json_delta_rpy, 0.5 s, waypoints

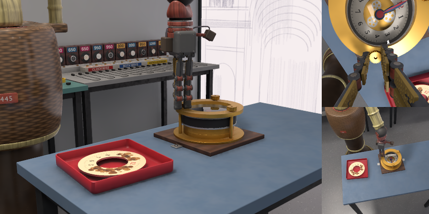R 435 412 108, 0 0 -100, 99 -11 0, 22. Camera 1341 -67 334, -88 41 -23, 43 91 -1

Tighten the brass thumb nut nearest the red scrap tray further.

{"arm": {"position": {"x": 2.0, "y": 0.1, "z": 0.0}, "rotation": {"roll": -0.1, "pitch": 0.1, "yaw": -0.5}, "grip": 0.26}}
